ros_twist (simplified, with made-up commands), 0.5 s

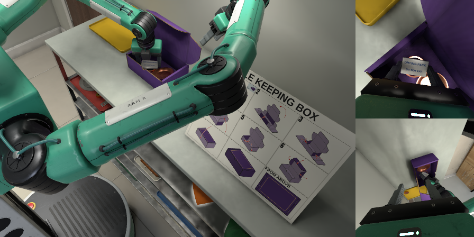R 713 -133 216, -18 51 -84, -98 -2 20, 60. L 610 91 27, 15 15 -98, 69 -73 -1, 69. Base. Camera 87 -659 802, 42 46 -78, 74 -67 0

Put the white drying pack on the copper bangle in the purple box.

right_twist: {linear: {x: 0.000, y: 0.000, z: 0.000}, angular: {x: 0.00, y: 0.00, z: 0.00}}
right_gripper: {position: 0.060}
left_twist: {linear: {x: 0.000, y: 0.001, z: -0.001}, angular: {x: 0.00, y: 0.00, z: 0.00}}
left_gripper: {position: 0.077}
cmd_vel: {linear: {x: 0.000, y: 0.000}, angular: {z: 0.000}}
